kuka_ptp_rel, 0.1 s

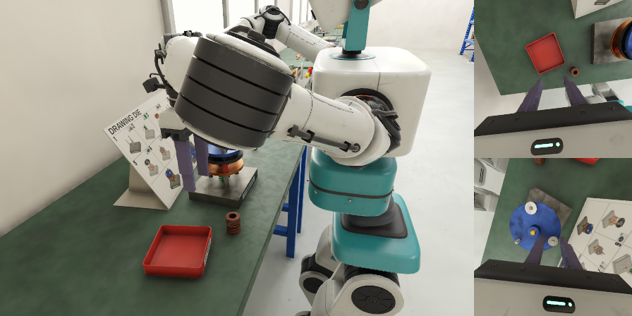R joints 120 16 -115 89 -60 76 136, 467 -59 1017, 0 0 -100, 96 28 0, 38. L joints 136 55 -118 120 117 -88 54, 365 239 1066, 0 0 -100, -6 -100 0, 54. Torso joints 369. Base. Camera 112 724 1394, 28 -84 -47, -96 -29 -5

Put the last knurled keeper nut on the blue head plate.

R: PTP_REL {A1 0.69, A2 0.05, A3 0.53, A4 -0.44, A5 0.62, A6 1.02, A7 -0.29}
